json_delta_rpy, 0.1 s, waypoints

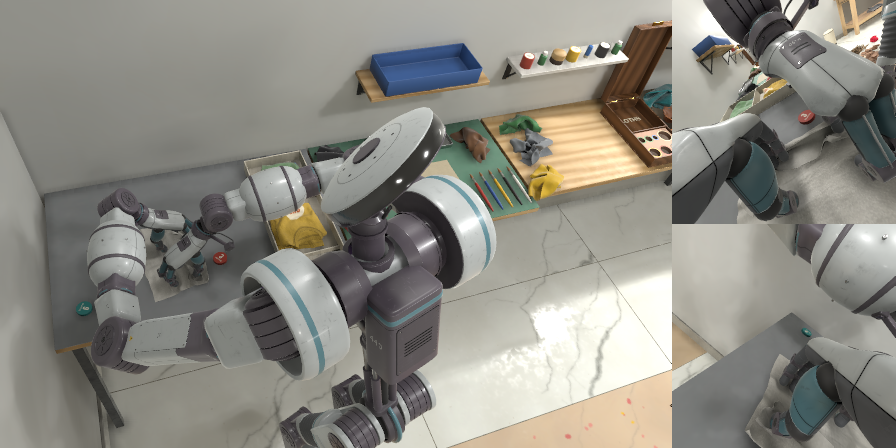R 562 203 22, 0 2 -100, 12 99 2, 46, tips 21 25 153, 29 91 155, 6 91 155. L 685 175 22, -1 -6 -100, 16 98 -6, 49, tips 21 -21 153, 30 -91 155, 6 -91 155. Base. Camera -381 511 1531, 45 -42 -78, -58 -81 10

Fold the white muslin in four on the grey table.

{"right": {"position": {"x": 1.4, "y": 5.2, "z": -0.3}, "thumb": {"thumb_x": 0.7, "thumb_y": 0.2, "thumb_z": -0.4}, "index": {"index_x": 0.0, "index_y": -0.2, "index_z": 0.0}, "middle": {"middle_x": 0.1, "middle_y": -0.4, "middle_z": 0.2}}, "left": {"position": {"x": 0.1, "y": 4.4, "z": -1.1}, "rotation": {"roll": 0.7, "pitch": 0.2, "yaw": 0.0}, "grip": 0.35, "thumb": {"thumb_x": 0.9, "thumb_y": -7.0, "thumb_z": -1.0}, "index": {"index_x": 0.0, "index_y": 4.0, "index_z": -1.0}, "middle": {"middle_x": 0.0, "middle_y": 2.0, "middle_z": -1.0}}, "base": {"forward": 0.1, "left": 0.9, "turn_left": 0.0}}
